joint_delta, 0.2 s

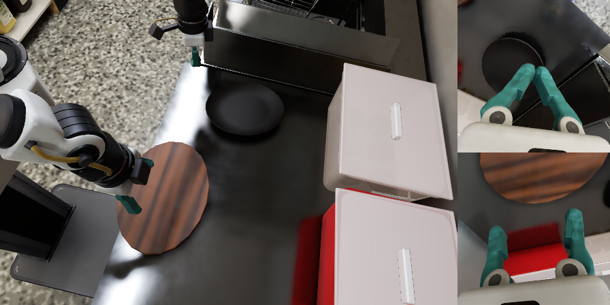R joints -39 23 0 123 -12 21 45, 369 54 1010, 22 8 -97, -7 99 7, 72. L joints 47 37 7 109 8 35 -31, 376 415 966, 10 -12 -99, -30 94 -15, 0. Torso joints 752. Camera 519 -92 1514, -1 45 -89, 97 21 9

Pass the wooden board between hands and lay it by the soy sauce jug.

R431548449566477302564500 L504546520469557477542500
